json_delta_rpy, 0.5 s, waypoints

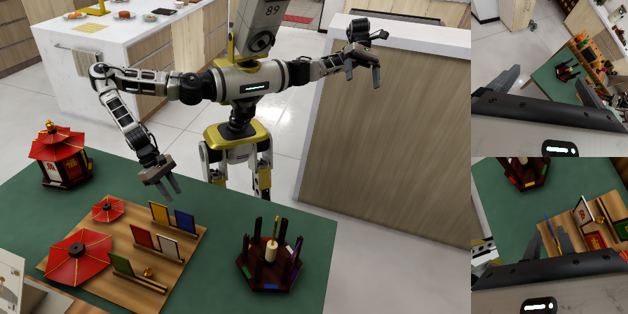R 319 -371 207, 47 33 -82, 58 -82 0, 32. L 304 311 496, 74 -32 -59, -15 -94 32, 110. Base. Camera 1049 -472 953, -71 31 -63, 37 93 3

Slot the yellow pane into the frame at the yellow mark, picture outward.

{"right": {"position": {"x": -51.0, "y": -49.3, "z": -32.5}, "rotation": {"roll": 0.2, "pitch": -0.1, "yaw": 11.4}}, "left": {"position": {"x": -0.1, "y": 0.0, "z": 0.0}}, "base": {"forward": 0.1, "left": 0.0, "turn_left": 0.0}}
